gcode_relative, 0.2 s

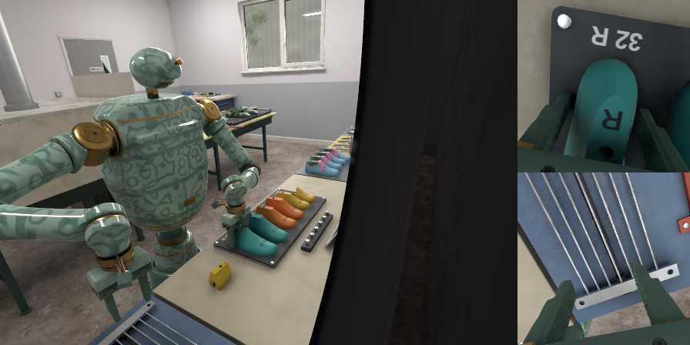R 365 -400 141, 1 0 -100, -16 -99 0, 60. L 338 38 30, 0 0 -100, 7 100 0, 65. Base. Camera 873 -620 625, -51 78 -37, 85 53 -6

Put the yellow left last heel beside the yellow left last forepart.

T2 G91 G1 X0.3 Y-0.2 Z26.3
